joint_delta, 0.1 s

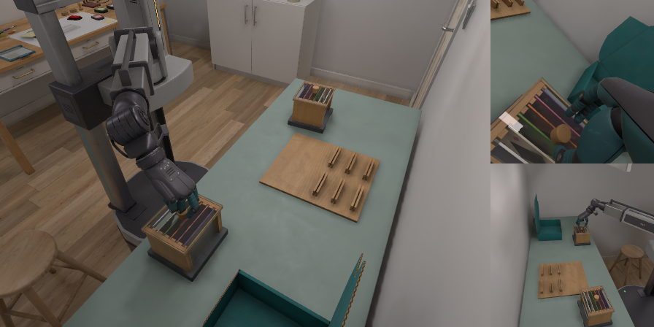R joints 46 96 131 23 -70 -53, 578 -434 164, -4 -9 -99, 100 4 -4, 42, tips 15 19 122, 23 76 123, 6 76 122, -9 31 78, -18 32 71. Torso joints 624. Base. Camera 946 -758 747, -37 63 -69, 87 50 0

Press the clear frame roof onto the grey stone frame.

R510513492531508488501t500500500i500500500m500500500r500500500l501500500 B500500500
